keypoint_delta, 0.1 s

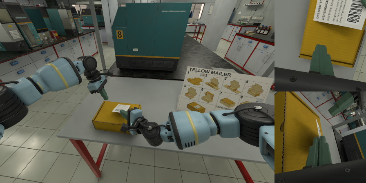R -77 420 377, -66 22 72, 6 -94 34, 0. L -180 394 466, 26 96 -3, -14 1 -99, 0. Base. Camera 1394, 0 60 80, 100 0 0

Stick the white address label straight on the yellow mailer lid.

R500513494500496502499505499 L550503498498499496500499505 B500500500
